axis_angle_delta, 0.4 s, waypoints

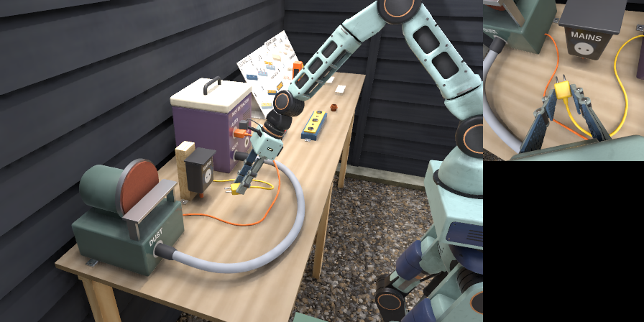R 624 27 951, 43 23 -87, 46 -89 0, 35. Base. Camera 355 913 1558, 25 -83 -50, -96 -28 -1

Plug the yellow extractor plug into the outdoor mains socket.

position: 2.9 -1.4 1.2; rotation: -0.02 -0.01 -1.00 25.9; gripper: 0.0
base: 0.0 0.0 0.0
